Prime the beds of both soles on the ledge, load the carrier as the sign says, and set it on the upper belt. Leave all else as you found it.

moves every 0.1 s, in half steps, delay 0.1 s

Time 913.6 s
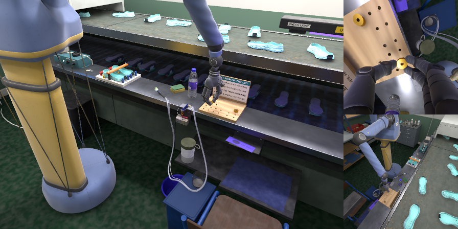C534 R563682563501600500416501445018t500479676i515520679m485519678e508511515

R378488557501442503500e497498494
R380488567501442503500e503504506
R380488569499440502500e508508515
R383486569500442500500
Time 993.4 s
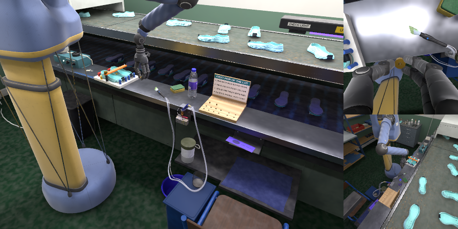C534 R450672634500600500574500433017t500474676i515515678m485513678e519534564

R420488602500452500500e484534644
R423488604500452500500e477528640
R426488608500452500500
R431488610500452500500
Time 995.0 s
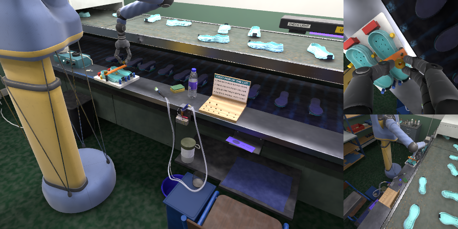C534 R408672707500600500594500533017t500474676i515515678m485513678e491546652

R498496499
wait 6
R498500499
hold
hold
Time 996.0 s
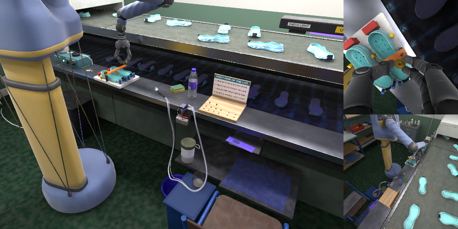C534 R409672707500600500595500533017t500474676i515515678m485513678e491546651

R496498498
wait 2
R497496501
R498496504
R496498507
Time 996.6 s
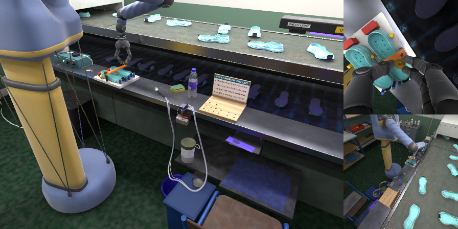C534 R409672707500600500595500533017t500474676i515515678m485513678e491546651

R495498509
R495498509
R495498509
R495498509
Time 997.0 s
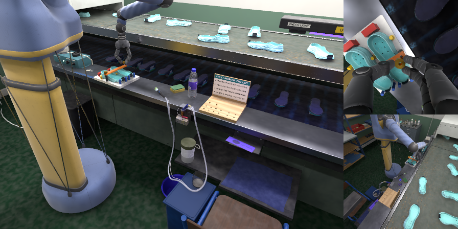C534 R408672709500600500595500533017t500474676i515515678m485513678e490546652

R496498507
R497498505
R495500504
hold
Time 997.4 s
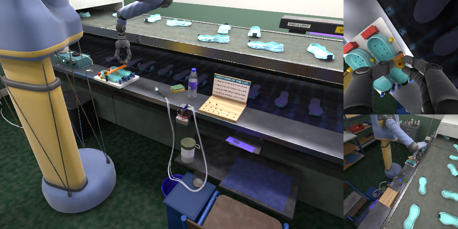C534 R408673710500600500595500532017t500474676i515515678m485513678e489546653

hold
R498500499
R498502499
R498502499
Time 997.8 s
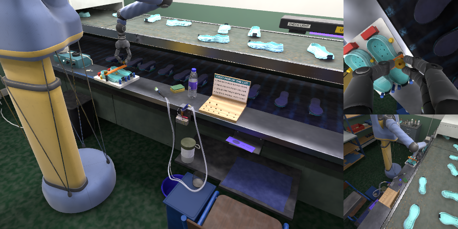C534 R408673711500600500595500533017t500474676i515515678m485513678e489547654

R498502499
R496502498
R496502498
R496504498
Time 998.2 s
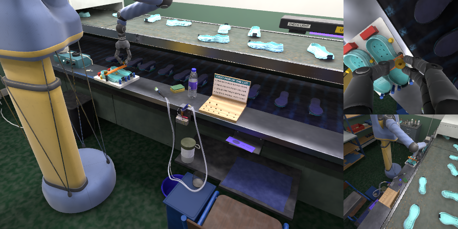C534 R408674711500600500595500533017t500474676i515515678m485513678e489547654

R498504499
R498502499
R498502499
R496502498
